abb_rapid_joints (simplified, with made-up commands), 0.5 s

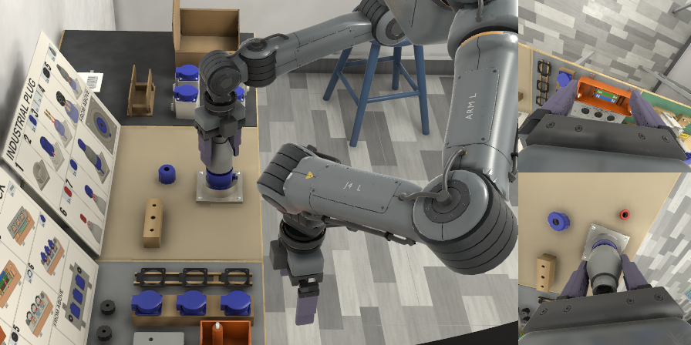R joints -16 3 -9 102 0 -86 -100, 327 -202 101, 0 0 -100, -94 -33 0, 57. L joints 54 64 -91 122 -68 -31 142, 290 290 212, 0 0 -100, 0 100 0, 94. Torso joints 679. Base. Camera 573 1152 1271, -18 -73 -66, -98 21 3
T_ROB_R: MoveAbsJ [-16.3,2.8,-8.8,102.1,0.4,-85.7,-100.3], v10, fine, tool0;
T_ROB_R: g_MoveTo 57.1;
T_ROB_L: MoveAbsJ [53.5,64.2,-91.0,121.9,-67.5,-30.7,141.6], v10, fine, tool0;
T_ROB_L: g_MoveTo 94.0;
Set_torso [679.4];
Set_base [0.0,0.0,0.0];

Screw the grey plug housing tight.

T_ROB_R: MoveAbsJ [-15.4,1.3,-12.9,101.1,26.9,-85.4,-63.5], v40, fine, tool0;
T_ROB_R: g_MoveTo 47.5;
Set_base [-0.1,-0.2,0.0];
